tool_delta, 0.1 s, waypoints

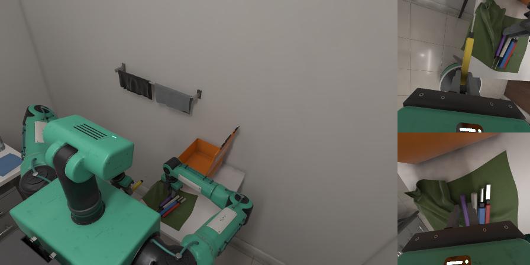R -42 1029 782, 0 100 0, 80 0 -60, 20. L -249 968 729, 28 96 7, 85 -21 -48, 15. Base. Camera 1063, 6 61 79, 99 -10 0

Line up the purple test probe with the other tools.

R501500502501500499500 L500500500501500499495 B500500500
